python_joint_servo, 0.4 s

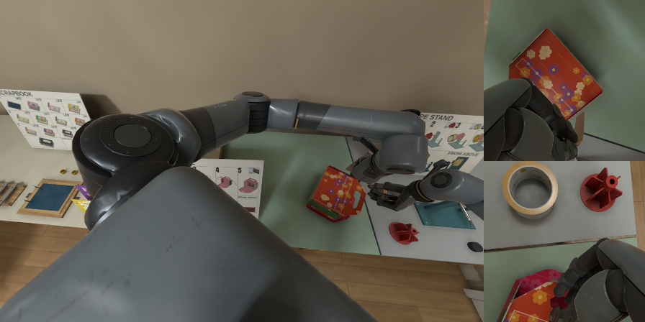R joints 59 60 -80 72 -82 60 -63, 589 -208 147, 11 71 -69, -10 -68 -72, 12, tips 17 33 123, 25 61 125, 6 61 125, -13 40 67. L joints 65 17 -59 79 -138 83 71, 582 -99 263, 88 -1 -47, 47 10 88, 0, tips 17 -39 123, 24 -51 125, 6 -52 125, -14 -43 57. Torso joints 823. Base. Head 40 60. Camera 101 42 741, 38 32 -87, 64 -77 0
right.servo_j([1.025, 1.053, -1.396, 1.249, -1.440, 1.039, -1.095])
right.gripper.move(0.012)
right.move_thumb(0.017, 0.033, 0.123)
right.move_index(0.025, 0.061, 0.125)
right.move_middle(0.006, 0.061, 0.125)
right.move_ring(-0.013, 0.040, 0.067)
left.servo_j([1.132, 0.294, -1.031, 1.379, -2.403, 1.445, 1.240])
left.gripper.move(0.000)
left.move_thumb(0.017, -0.039, 0.123)
left.move_index(0.024, -0.051, 0.125)
left.move_middle(0.006, -0.052, 0.125)
left.move_ring(-0.014, -0.043, 0.057)
torso.move(0.823)
base.move(0.000, 0.000, 0.000)
head.move(0.698, 1.048)

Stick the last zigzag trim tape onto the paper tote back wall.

right.servo_j([1.026, 1.054, -1.395, 1.251, -1.439, 1.041, -1.094])
right.gripper.move(0.013)
right.move_thumb(0.017, 0.032, 0.123)
right.move_index(0.025, 0.062, 0.125)
left.servo_j([1.230, 0.162, -1.093, 1.170, -2.392, 1.427, 1.275])
left.move_thumb(0.018, -0.045, 0.121)
left.move_index(0.023, -0.046, 0.123)
left.move_middle(0.006, -0.050, 0.124)
left.move_ring(-0.013, -0.043, 0.057)
torso.move(0.822)
head.move(0.697, 1.048)
